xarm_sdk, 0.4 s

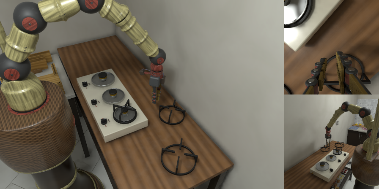R 659 19 142, -2 0 -100, 55 83 -1, 21. Base. Camera 339 -890 1008, 20 73 -66, 96 -27 -1
arm.set_servo_cartesian([658.7, 18.6, 141.6, -179.5, -0.9, 146.3])
arm.set_gripper_position(132)
base.move(0.0, 0.0, 0.0)

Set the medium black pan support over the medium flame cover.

arm.set_servo_cartesian([728.2, 16.0, 98.8, -179.9, -0.4, 146.3])
base.move(-0.1, 0.0, 0.0)
